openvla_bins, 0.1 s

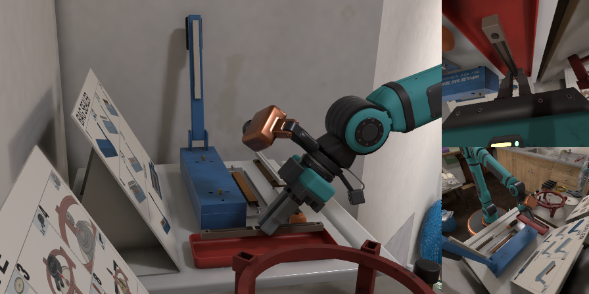R 80 131 820, -65 75 13, 18 31 -93, 12. Camera 429, 2 -95 -31

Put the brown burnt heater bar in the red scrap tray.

128 129 129 128 128 128 21
